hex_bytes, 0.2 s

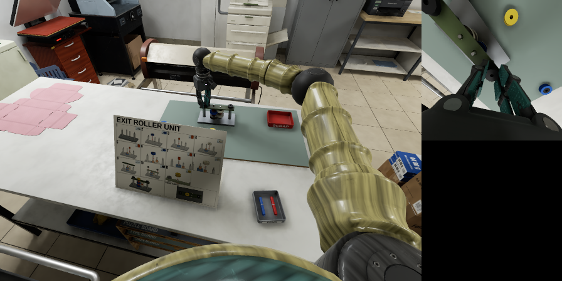R -36 611 872, 0 100 0, -89 0 -45, 24. Base. Head -24 46. Camera 728, 0 72 70, 100 0 0

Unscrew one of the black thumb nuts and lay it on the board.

8008008008007FF7F7A7C800800800800800
